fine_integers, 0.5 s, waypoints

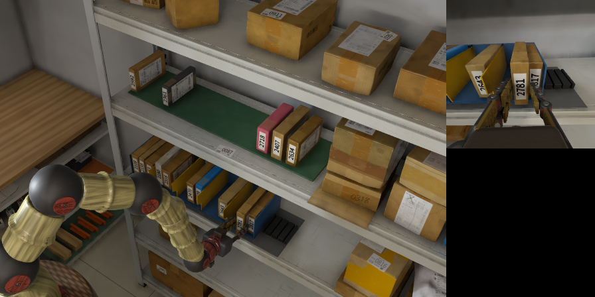R 749 -171 71, 94 3 -35, 4 -100 0, 37. Base. Camera -233 -797 1483, 61 43 -67, 58 -81 0
74853,-17081,7107,-25614,-519,-17871,3728,0,0,0

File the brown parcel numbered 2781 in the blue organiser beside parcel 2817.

71921,-17484,7101,-25622,-238,-17967,3728,-12,2,3
